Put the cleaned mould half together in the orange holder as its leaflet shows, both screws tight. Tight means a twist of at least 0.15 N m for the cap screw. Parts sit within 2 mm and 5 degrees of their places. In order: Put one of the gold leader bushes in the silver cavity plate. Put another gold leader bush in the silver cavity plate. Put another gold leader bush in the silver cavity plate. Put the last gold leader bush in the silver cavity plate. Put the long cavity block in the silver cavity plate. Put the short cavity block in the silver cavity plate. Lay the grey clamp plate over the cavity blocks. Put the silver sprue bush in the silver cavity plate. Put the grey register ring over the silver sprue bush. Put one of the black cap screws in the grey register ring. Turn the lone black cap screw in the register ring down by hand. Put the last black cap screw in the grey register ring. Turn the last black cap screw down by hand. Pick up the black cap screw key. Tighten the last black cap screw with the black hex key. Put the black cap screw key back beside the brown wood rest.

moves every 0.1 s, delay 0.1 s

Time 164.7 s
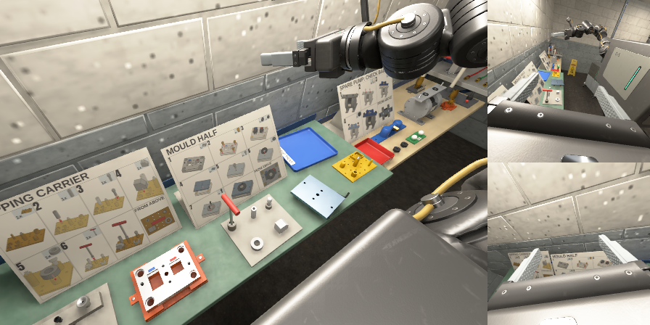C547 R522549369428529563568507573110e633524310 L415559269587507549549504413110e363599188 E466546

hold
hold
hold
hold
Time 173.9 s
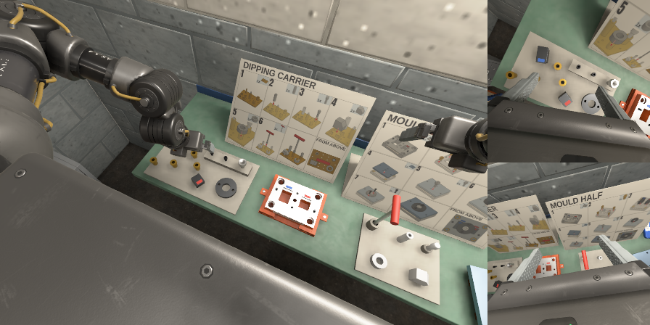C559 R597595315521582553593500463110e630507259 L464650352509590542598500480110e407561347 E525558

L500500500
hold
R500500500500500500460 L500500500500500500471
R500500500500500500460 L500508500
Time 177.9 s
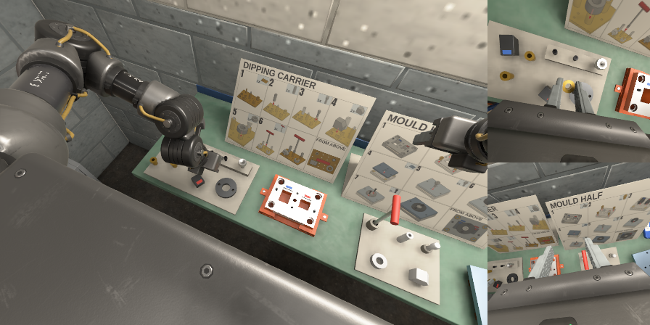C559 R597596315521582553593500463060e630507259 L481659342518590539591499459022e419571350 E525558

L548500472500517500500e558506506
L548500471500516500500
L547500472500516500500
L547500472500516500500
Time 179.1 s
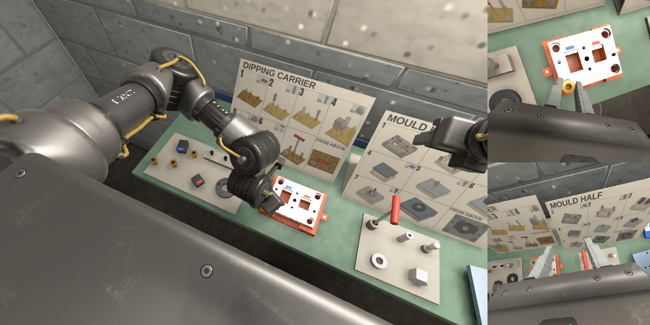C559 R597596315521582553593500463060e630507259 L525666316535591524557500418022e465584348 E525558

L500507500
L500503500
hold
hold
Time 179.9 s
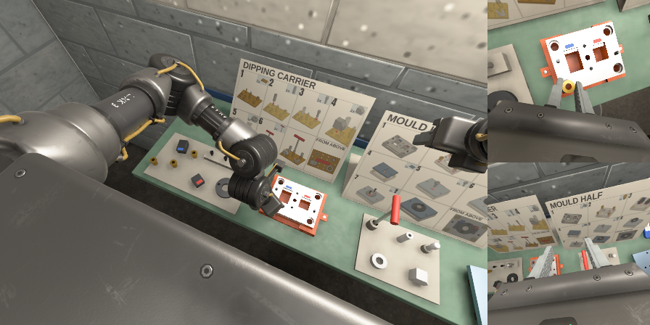C559 R597596315521582553593500463060e630507259 L525669316535591524557500418022e463587347 E525558

L500507500
L499507500e497503499
L500506500e497502500
L500505500e497504499
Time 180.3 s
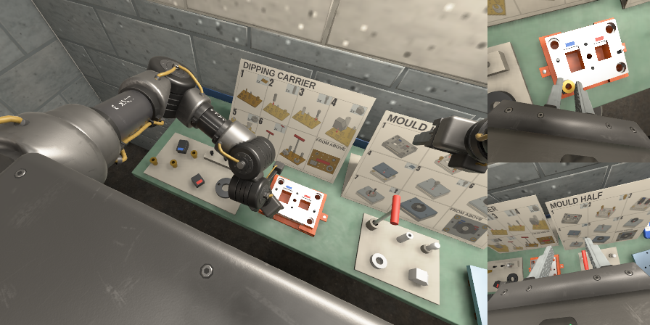C559 R597596315521582553593500463060e630507259 L525671316535591524558500418022e462588347 E525558

L500504499e497505499
L500502500e498502500
Le499500501
hold
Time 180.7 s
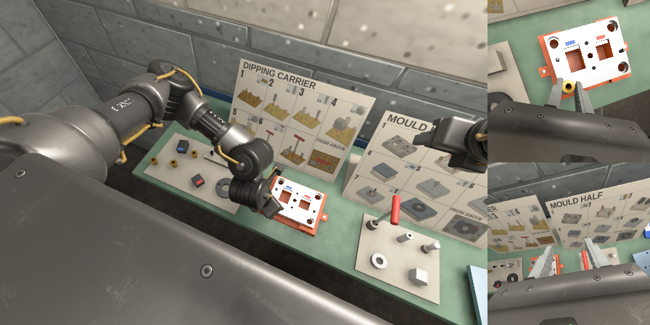C559 R597596315521582553593500463060e630507259 L525673316535591524558500418022e461590346 E525558

hold
L500503500
L499506500500500500510
L499505500500500500508
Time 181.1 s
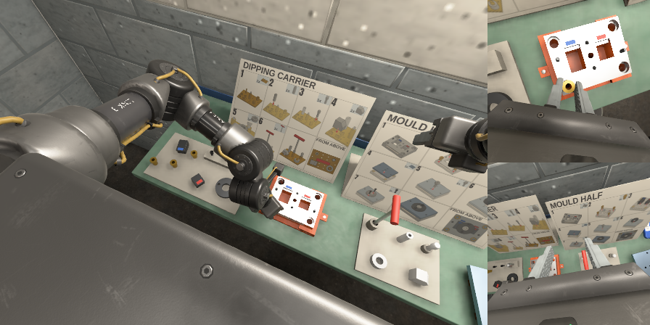C559 R597596315521582553593500463060e630507259 L525674316535591524558500418022e461590346 E525558

hold
hold
hold
hold
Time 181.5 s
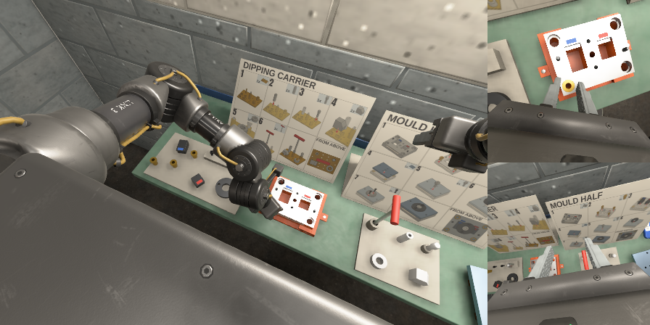C559 R597596315521582553593500463060e630507259 L525675316535591524558500418030e460591346 E525558

L498492501
L495485503500498500500
L489482509500496500500
L482483514501493500504
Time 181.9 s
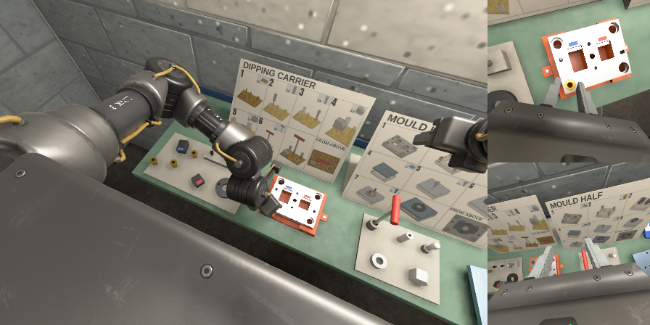C559 R597596315521582553593500463060e630507259 L523671317535591525559499419030e460588347 E525558

L473484521501490499500
L466487525501488500506e474482510
L459491531501485500500e464484508
L456497533501484500503e455489505
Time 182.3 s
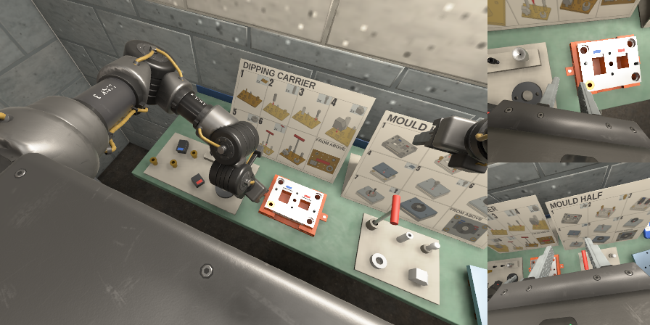C559 R597596315521582553593500463060e630507259 L511664327531590531571500429036e453582351 E525558

L454500534501483500500
L454500533501483500503
L453500534501483500500
L454500534501484499503
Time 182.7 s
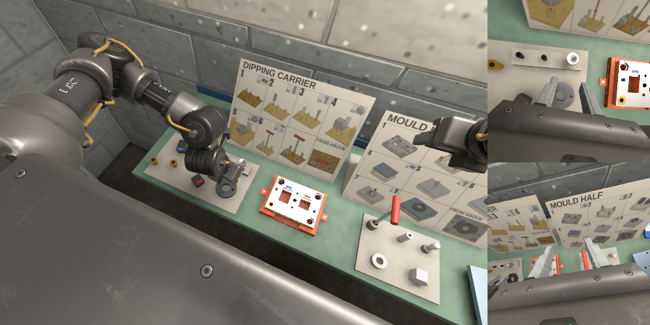C559 R597596315521582553593500463060e630507259 L492664341522589539586501449042e432578351 E525558

L454500533501484499500
L455500532501484500503e458488489
L458502531501484500500e465489489
L463504528501486500500e469493489
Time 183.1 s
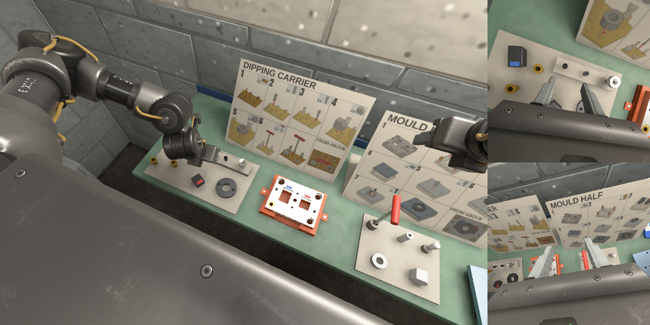C559 R597596315521582553593500463060e631507259 L473664355513589544596500471048e411574346 E525558

L469507522501489500500e476498489
L476509517500491500500e483500492
L484509511500494500500e490501495
L491509506
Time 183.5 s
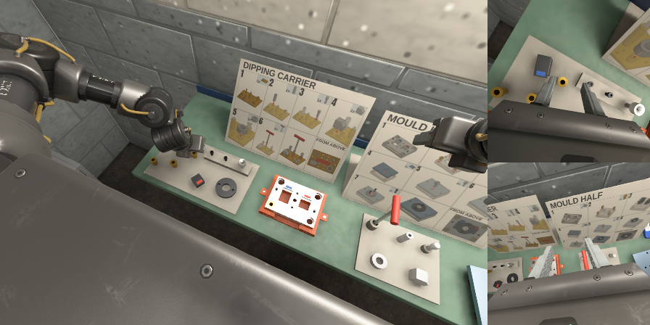C559 R597596315521582553593500463060e631507259 L460667364506589546599500486048e401572342 E525558

L496506502501499500500
L499503501
L501501500
hold
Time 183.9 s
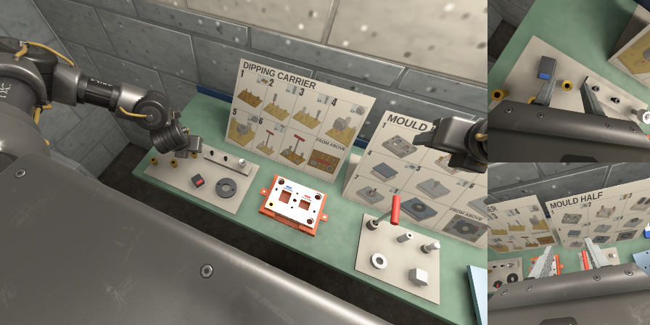C559 R597596315521582553593500463060e630507259 L458670365505588547599500488048e399573341 E525558

hold
hold
L500509500499500500489
L500517500499500500484
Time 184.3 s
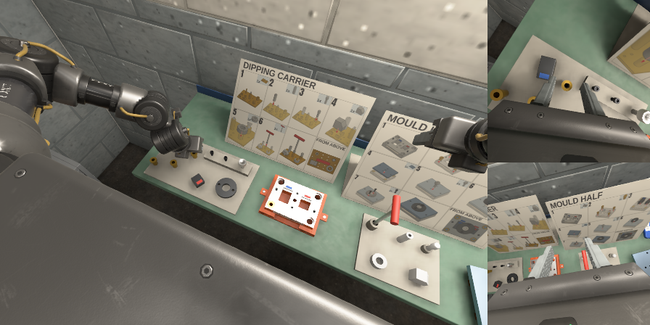C559 R597596315521582553593500463060e630507259 L459670365506588547599500488048e400573341 E525558

L500518499
L500514500
L500508500
hold
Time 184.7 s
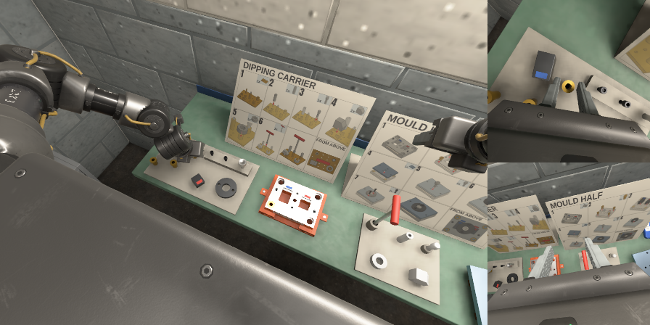C559 R597596315521582553593500463060e630507259 L459677365505589546599500488032e401577340 E525558

hold
L500500499500500499479
hold
L500500500
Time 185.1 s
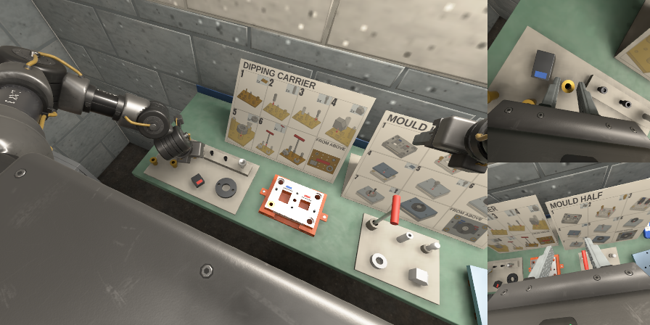C559 R597596315521582553593500463060e630507259 L458677365506589546599499488032e400578340 E525558

hold
hold
hold
hold
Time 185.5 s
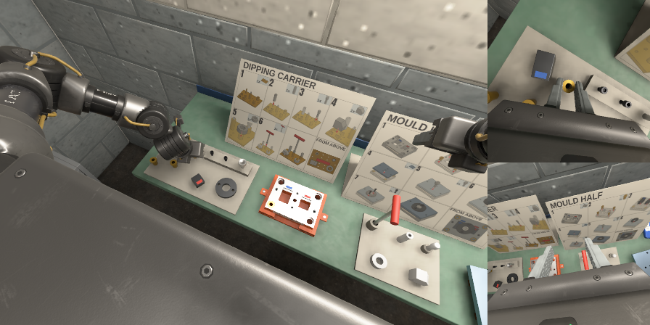C559 R597596315521582553593500463060e630507259 L459677365506589546599499488022e400578340 E525558

hold
L500491499
L502481499500501500500
L506474496500502500500
